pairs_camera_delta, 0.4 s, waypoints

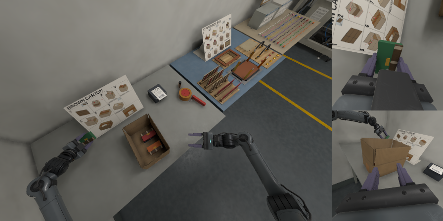R 143 173 708, -98 1 18, 2 -99 12, 50. L -491 176 741, 3 -39 92, 49 81 32, 57. Base. Head 0 63. Camera 895, 0 -45 -89

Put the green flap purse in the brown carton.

R: position x=-1 y=+0 z=+0 | L: position x=+131 y=-34 z=-55 rotation rx=-12.3 ry=+16.1 rz=+11.9 grip=-4 | base forward=+0 left=+0 turn_left=+0.0
